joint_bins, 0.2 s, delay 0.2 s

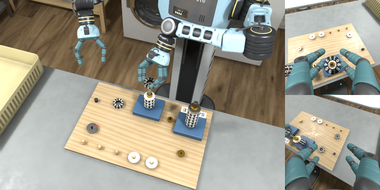R joints 19 62 1 126 78 -82 92, 483 -264 249, 54 38 -76, 57 -82 0, 71, tips 19 -44 131, 19 44 131, -19 44 131, -19 -44 131. L joints 108 18 -102 119 -120 79 8, 459 -31 214, 65 -11 -75, -17 -99 0, 35, tips 19 25 131, 19 -25 131, -19 -29 132, -19 28 131. Torso joints 731. Camera 1116 266 1111, -53 -26 -81, -44 90 0

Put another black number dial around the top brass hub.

128 128 128 128 128 128 128 164 128 128 128 128 128 128 128 128 128 128 128 128 127 127 127 128 126 128 129 80 128 128 128 128 128 128 128 129 128 128 127 128 128
